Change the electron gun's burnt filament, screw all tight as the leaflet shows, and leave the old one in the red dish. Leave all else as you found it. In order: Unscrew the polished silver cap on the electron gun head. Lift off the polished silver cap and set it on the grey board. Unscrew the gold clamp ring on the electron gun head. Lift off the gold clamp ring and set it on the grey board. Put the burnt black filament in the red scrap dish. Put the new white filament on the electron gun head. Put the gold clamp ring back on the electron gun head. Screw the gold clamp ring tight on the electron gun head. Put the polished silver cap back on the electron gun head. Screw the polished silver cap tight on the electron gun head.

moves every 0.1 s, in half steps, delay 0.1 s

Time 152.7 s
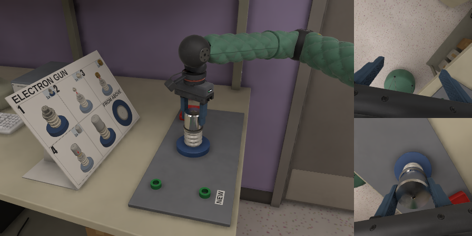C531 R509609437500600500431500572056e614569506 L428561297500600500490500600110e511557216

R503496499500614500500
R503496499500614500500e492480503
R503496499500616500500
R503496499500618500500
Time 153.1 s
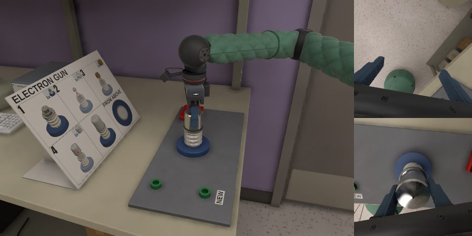C531 R509609437500600500506500600056e614569506 L428561297500600500490500600110e511557216

R503496499500616500500
R503496499500618500500
R503496499500618500500
R503496499500618500500
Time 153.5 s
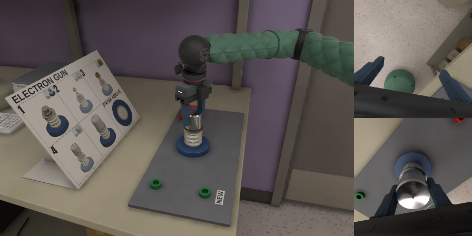C531 R509609437500600500579500561056e614568506 L428561297500600500490500600110e511557216

R503496499500614500500
R503496499500608500500
R503496499500570500500
R503496499500528500500
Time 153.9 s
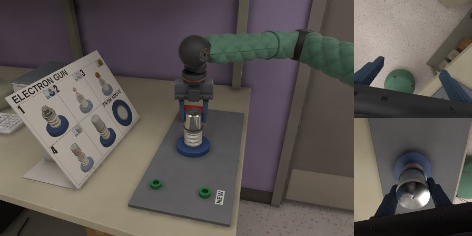C531 R509609437500600500599500488056e614569506 L428561297500600500490500600110e511557216

hold
hold
R503496499500498500514
R503496499500498500510
hold
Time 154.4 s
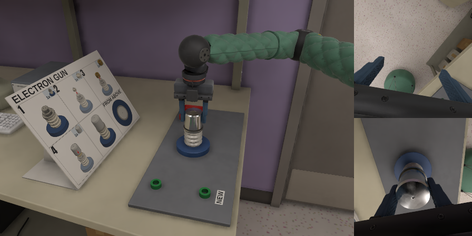C531 R509609437500600500598500483056e614569506 L428561297500600500490500600110e511557216

hold
R502496496500492500500
R502496496500454500500
R504496497500412500500
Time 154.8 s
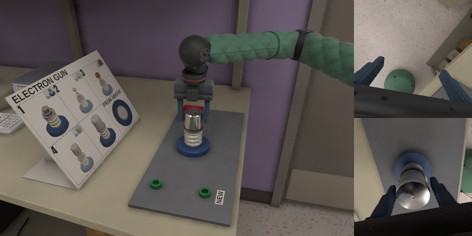C531 R509609437500600500599500484066e614569506 L428561297500600500490500600110e511557216

R503496499500390500500e491486500
R503498499500384500500
R503498499500384500500
R501496498500382500500
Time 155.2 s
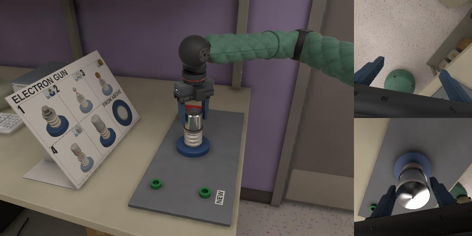C531 R509609437501600500585500553066e614569506 L428561297500600500490500600110e511557216

R501496498500382500500
R504496497500382500500e492482503
R504496497499384502500
R504496497500382500500
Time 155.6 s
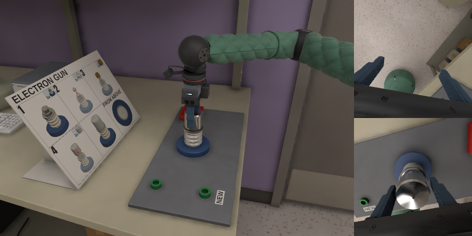C531 R509609437500600500518500598066e614569506 L428561297500600500490500600110e511557216

R501494498500384500500
R501496498500384500500
R503498499500384500500
R503496499502384501500
